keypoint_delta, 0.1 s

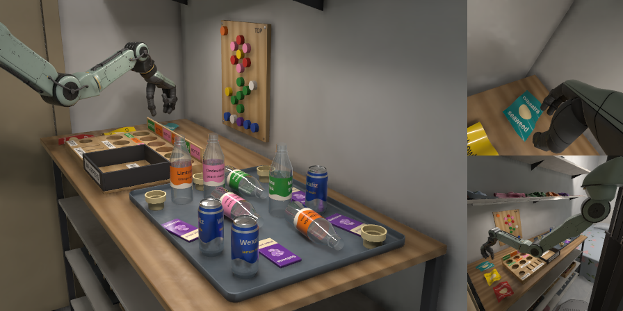R -285 433 1917, -1 100 -3, 64 3 77, 49, tips 19 22 149, 30 90 150, 8 90 150, -13 48 80. Base. Camera 523, 0 31 95, 100 0 0

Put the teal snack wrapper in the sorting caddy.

R500524530501502502504499512t500500500i500500500m500501500r500500500
